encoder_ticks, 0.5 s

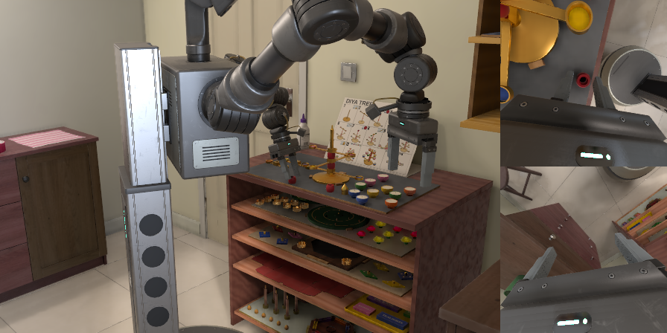R joints -12 128 11 118 -67 30 132, 382 -495 271, 0 0 -100, 0 100 0, 110. L joints 91 56 -113 129 -49 -15 -88, 420 250 38, 17 -34 -93, -89 -45 0, 38. Torso joints 630. Base. Camera -263 -1435 619, 29 91 -29, 95 -30 -2
1911,3499,2171,3394,1282,2387,3551,110,3081,2686,765,3519,1486,1872,1049,38,630,0,0,2048

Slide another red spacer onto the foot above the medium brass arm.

1910,3499,2171,3393,1282,2387,3551,110,3064,2679,762,3508,1493,1858,1038,22,630,0,0,2048
